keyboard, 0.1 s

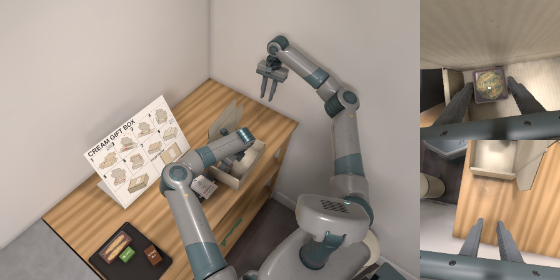R 262 965 1046, -4 100 -6, -83 0 56, 30. L 65 1156 795, -26 95 17, 56 0 83, 77. Base. Camera 1182, 0 77 63, 100 0 0

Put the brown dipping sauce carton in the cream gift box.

L> d4 r21 s3
